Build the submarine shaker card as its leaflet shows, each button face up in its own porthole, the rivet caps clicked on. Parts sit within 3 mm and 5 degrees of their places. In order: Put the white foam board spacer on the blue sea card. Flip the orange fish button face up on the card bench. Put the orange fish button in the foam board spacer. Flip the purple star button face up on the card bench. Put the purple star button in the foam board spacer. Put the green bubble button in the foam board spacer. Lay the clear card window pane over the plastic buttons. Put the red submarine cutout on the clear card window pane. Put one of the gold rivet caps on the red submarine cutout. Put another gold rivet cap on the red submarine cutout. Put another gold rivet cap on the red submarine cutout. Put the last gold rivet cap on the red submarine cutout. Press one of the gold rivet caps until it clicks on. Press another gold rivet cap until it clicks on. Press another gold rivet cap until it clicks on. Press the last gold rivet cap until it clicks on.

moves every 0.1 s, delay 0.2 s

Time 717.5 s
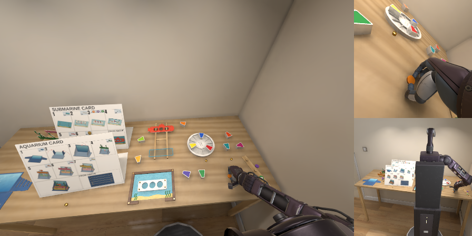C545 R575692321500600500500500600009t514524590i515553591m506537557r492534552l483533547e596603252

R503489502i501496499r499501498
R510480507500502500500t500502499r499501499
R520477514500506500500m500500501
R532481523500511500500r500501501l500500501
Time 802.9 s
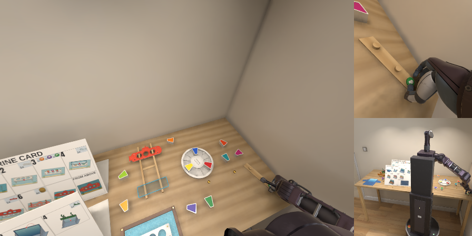C545 R619680304500600499572500569013t514521591i514557591m505537562r492534555l482533550e605589239

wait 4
R500499500
hold
hold
hold
R499500500
R500501500
R500502500
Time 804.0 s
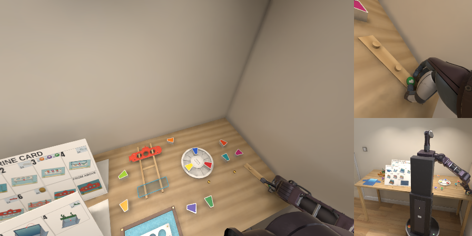C545 R619680304500600500572500569013t514521591i514557591m505537562r492534555l482533550e605589239

hold
R498501500
hold
R499500500
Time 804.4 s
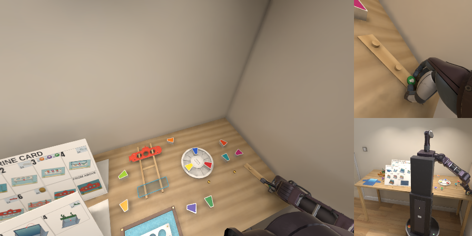C545 R619681304500600500572500569013t514522590i514557591m505537562r492534555l482533550e605590239

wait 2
Rt500505500i500496500
hold
Ri500496500
Rt500498500i500499500
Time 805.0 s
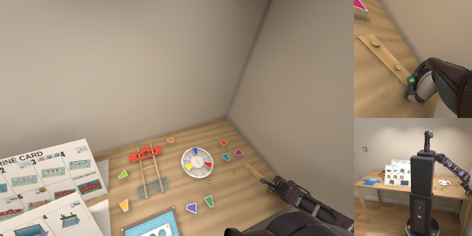C545 R619681304500600500572500569010t514524590i514556591m505537562r492534555l482533550e605590239

Rt501501499i501497498m500500499r500500499l500500499
R499501500t501502499i501496498m500500497r500500497l500500498
Rt501504499
Rt500503499i500496499m500500497l501500498
R499501500m500500497r500500498l501500498
Rr500500498
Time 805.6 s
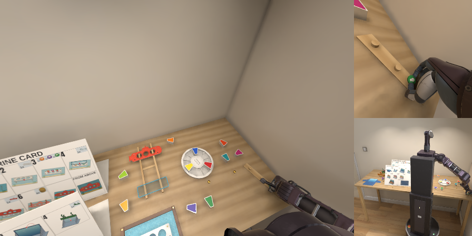C545 R620681304500600500572500569008t515525590i515554591m505537559r492534553l482533548e605590239

Rm500500497r500500498l500500498
hold
Rm500500498r499501498l500501498
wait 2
R499497500
R497492500
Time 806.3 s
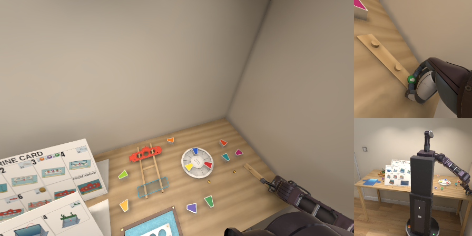C545 R620681304500600500572500569008t514525589i515554591m505537555r491535549l482534544e605590239

R490485499501497499500
R480479498502493498500
R468477495502489498500t501504499i501496499r500501499l500501499
R459478493502488498500m500501500
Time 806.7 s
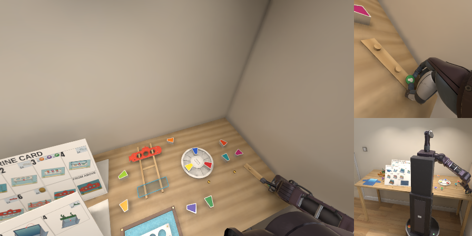C546 R617677304501600500570499571006t514526589i515552590m505537554r491535549l482534544e606588238

R456484492502488498500t500502502i500498502m500500508r500499507l500499506e500496487
R470492495502492499500i500497502e499499493
R487498498t499503501i500497501
Rt500504500i501495500
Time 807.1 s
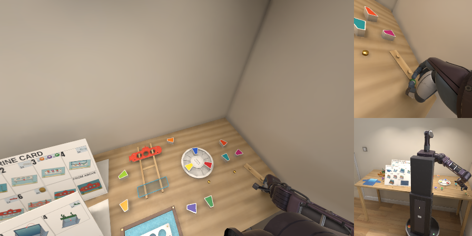C545 R601669301504600504557495582001t515529590i515549591m505537559r492534552l482534547e607583233

Rt500504500i501495500
R501501500500501500500t500492500i499510500
R507503501499505501500t499487501i498516500
R515507501498508501500
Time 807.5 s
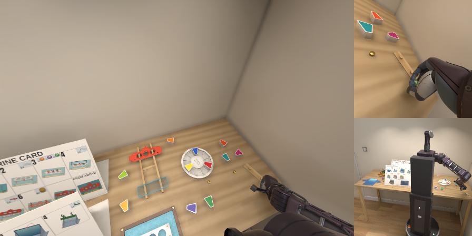C545 R600669301503600504557494582000t515532591i516544592m505537562r491534556l482533550e607584232

R521510502498511502500t500494500
R521510502498512502500t500498499
R517508502498510502500
R511505501498506501500
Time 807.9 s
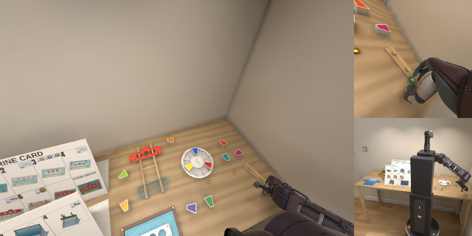C545 R607672301501600502567498575016t514520591i514560592m505537562r491534556l482533550e607585233

hold
hold
hold
hold
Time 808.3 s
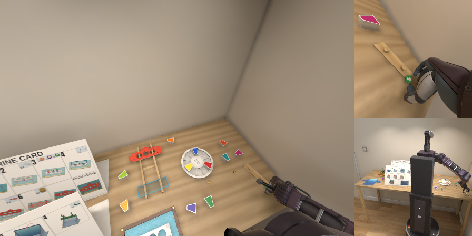C545 R611674301500600500572500569016t514520590i514560592m505537562r491534556l482533550e606586235

hold
R504504505
R509508508
R509510508
R505509505
R501509503
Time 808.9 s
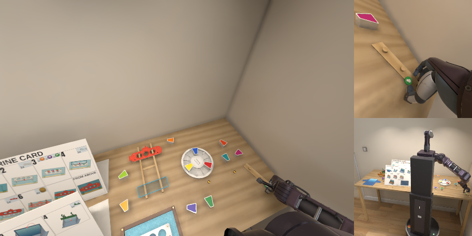C545 R613676303500600500572500569016t514519590i514560592m505537562r491534556l482533550e606587237

R499508501e497506504
R499505500
hold
hold
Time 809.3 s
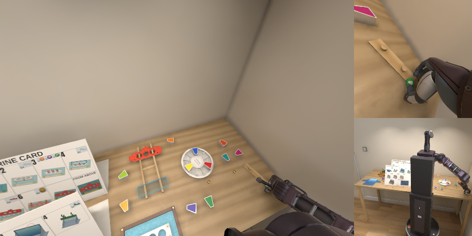C545 R615680305500600500572500569016t514519590i514560592m505537562r491534556l482533550e604591238

hold
Ri499500499
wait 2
R499500500
R498501501
R498502501
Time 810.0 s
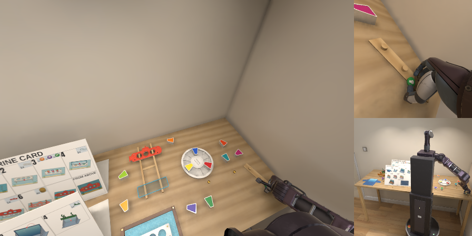C545 R615681304500600500572500569016t514519590i514560591m505537562r491534556l482533550e604591239

Ri500500501
hold
R499501500
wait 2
Rt500505500i500496501
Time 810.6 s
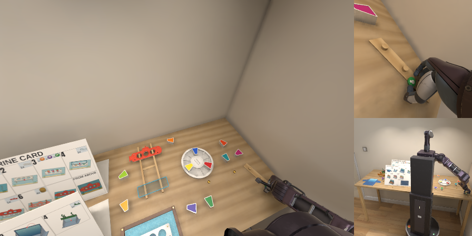C545 R615681305500600500572500569016t514519590i514559591m505537562r491534556l482533550e604591239

Rt501505500
Ri501496501
Ri500496501
Ri500496501
Rt500499499i500499500
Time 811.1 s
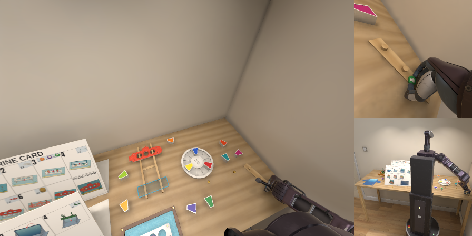C545 R615681305500600500572500569010t515524591i515556591m505537562r491534556l482533550e604591239

Rt500502499i501498499m500500497r500500497l501500498
R498501499
Rt500504499i500496499
Rm500500497r500500498l500500498
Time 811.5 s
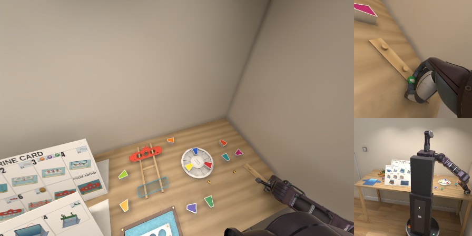C545 R615681305500600500572500569009t515523590i515554591m505537561r491534554l482533549e604591239

Rr500500498
Rt500504499m500500497r500500498l500500498
Rm500500497r500500498l500500498
R499499500r500500498
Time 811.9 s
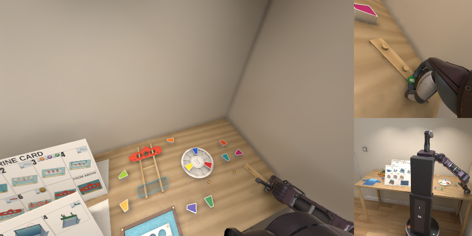C545 R614681305500600500572500569009t515524590i515554591m505537557r492534552l482533547e604591239

hold
R500498500r500501499l500501499
R499497501t500503499i500497500
R499496501t500502499i500498500m500500501r500501500
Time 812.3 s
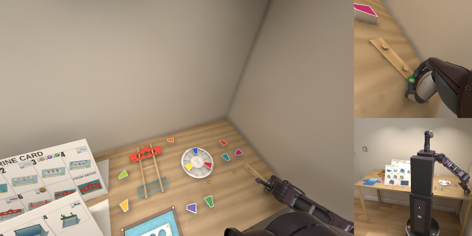C545 R614681305500600500572500569009t514524590i515554591m505537555r492534550l482533545e604591239

R499495500l501500501
R499494500t501502499i501497499m500500502r500500501
R499493500
R499494500
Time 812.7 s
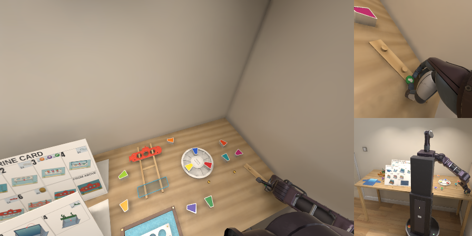C545 R614679305500600500572500569007t514525590i515553592m505537556r492535549l482534545e605590238

R499496500
hold
hold
hold
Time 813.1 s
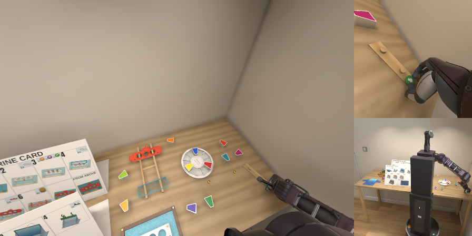C545 R614677305500600500572500569008t515525590i515553592m505537557r492535550l482534545e606588238

R492487498500499500500
R483477495500496500500
R468478489500491500500
R455486485500486500500e503490488
R448493482500483500500t500503499e499498488
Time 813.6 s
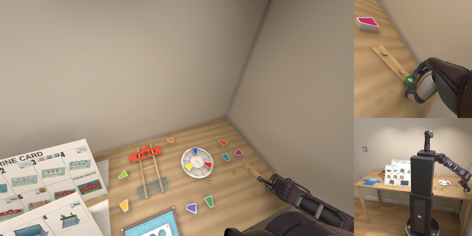C546 R611672304500600500570500571008t515525590i515553592m505537557r492535550l482534545e607584237

R446498482500483500500i500496498e497504488
R446500482500483500500t500504499m500500499e494509488
R446500482500483500500i500495498r500501499l500500499e493511490
R446500482500483500500m500500498e492513491
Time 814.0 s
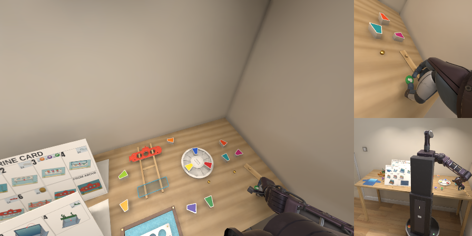C545 R592669297500600500553500585008t515525590i515553592m505537557r492535550l482534545e607583232

R446500482500483501500t500505499r500501498e491515492
R446500483500483501500e490516493
R447500482500483501500e487518493
R446500482499483500500e486520493
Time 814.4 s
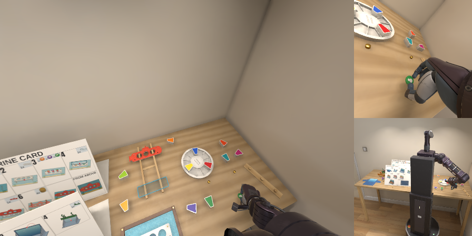C545 R570669289501600500531499595008t515524591i515552592m505537555r492536549l482534544e604588228

R446500482499483500500e484521494
R447500483500484501500e483522495
R447501482500484501500e481522495
R446501482500483500500e479523496
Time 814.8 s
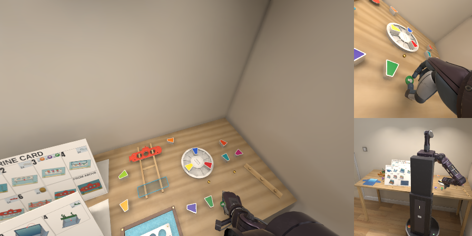C545 R548669282501600500507500600007t514525591i515552592m505537555r492536548l482534544e598597225

R446500482500483500500
R447500483499483501500
R446500482499483501500
R447500483500483500500
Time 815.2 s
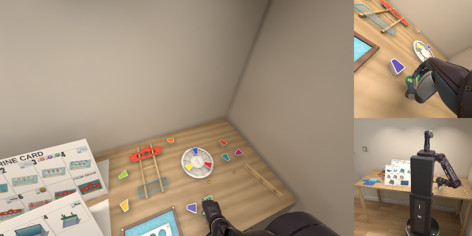C545 R526669274501600501484500599007t514525591i515552592m505537555r492536548l482534544e588607222

R447501483500484500500e471522502
R447502482500483500500
R449505483499483501500
R459515487499487501500
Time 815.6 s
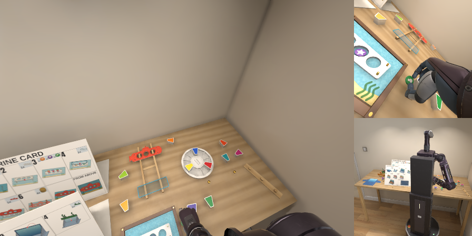C545 R504669267501600501461500592007t514525591i515552592m505537555r492536548l482534544e576617222

R472525491499493500500
R484524495500496500500
R492516498
R497508499t501504498i501496498
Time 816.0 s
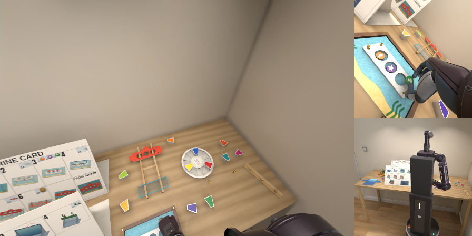C545 R487675261501600500445500583007t514525591i515552592m505537555r492536548l482534544e565623223

Rt501503498i501497498r500500501
Rm500500501l500500501
Rm500500502r500499502
Rt500503499
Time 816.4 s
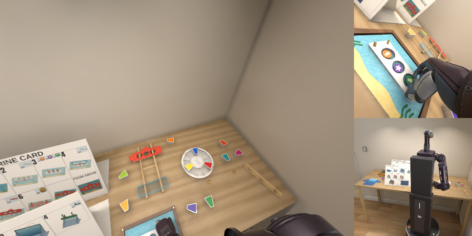C545 R485679260500600501443500582007t515524591i515552592m505537555r492536548l482534544e563624223

hold
hold
hold
hold
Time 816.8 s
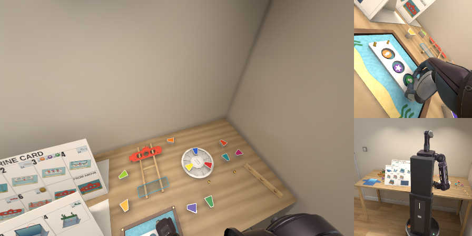C545 R485679260500600500443500582008t515524591i515552591m505537557r492535550l482534545e563624223

R499501501
hold
hold
R498501501
R498501500
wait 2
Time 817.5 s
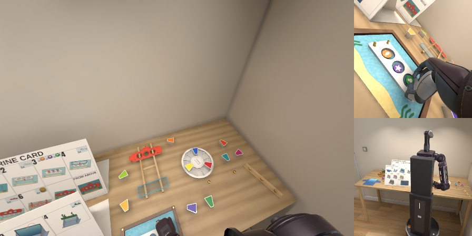C545 R485679261500600500443500582008t515524591i515552591m505537557r492535550l482534545e563624223

hold
Rt501501500i500499500
Rt501500500i500499500
Rt500498500i500502500
Rt499495501i499505500
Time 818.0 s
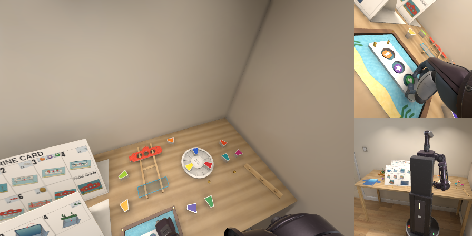C545 R485679260500600500443500582008t515524591i515552591m505537557r492535550l482534545e563624223

Rt499494500i499506500
hold
hold
Rt500498500i500502500
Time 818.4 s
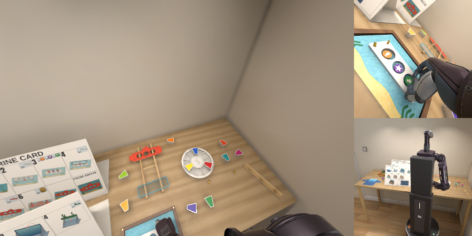C545 R485679260500600500443500582013t514521591i515556591m505537557r492535550l482534545e563624223

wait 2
Rt500499501
Ri500501501m500500506r500499505l500499505
Rt500502500i500498500m500500505l501499504
R499496501t500504499i500496499m500500501r500500501l501500501
R499488501t500505499m500500497r500500498l500500498
